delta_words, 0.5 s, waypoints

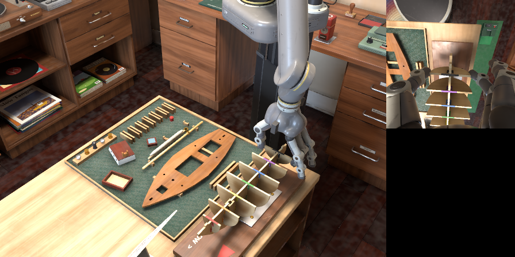R 234 850 893, -3 100 3, 76 4 -65, 89, tips 0 -59 176, 30 95 176, 0 53 178, -30 94 176. Base. Camera 1806, -2 64 76, 100 2 0

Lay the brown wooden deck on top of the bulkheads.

R up 20 open 26t500487500i500520489m500514500r500521489 B500500500
